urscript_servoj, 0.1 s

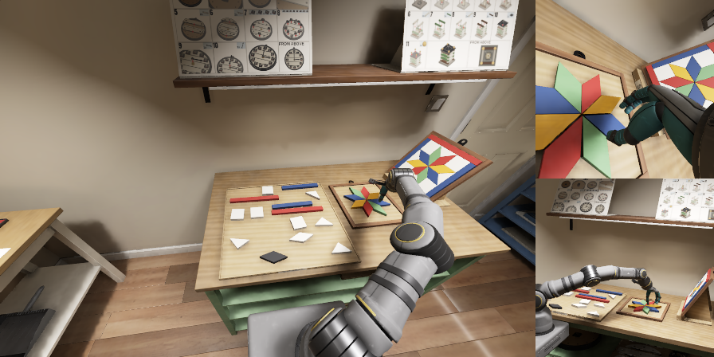R joints 65 63 48 51 -56 44 22, 532 -443 59, 0 0 -100, 72 -69 0, 43, tips 13 12 104, 20 67 105, 6 67 105. Torso joints 512. Base. Camera 24 147 645, 76 -10 -64, -12 -99 0
servoj([1.1273, 1.1068, 0.8326, 0.8916, -0.9712, 0.7691, 0.3790])
rq_move(119)
set_thumb([0.013, 0.012, 0.104])
set_index([0.020, 0.067, 0.105])
set_middle([0.006, 0.067, 0.105])
set_torso([0.512])
set_base([0.000, 0.000, 0.0000])

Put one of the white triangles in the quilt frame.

servoj([1.1190, 1.0399, 0.8240, 1.0196, -1.0143, 0.7430, 0.5020])
set_thumb([0.013, 0.011, 0.104])
set_base([0.000, 0.000, 0.0001])
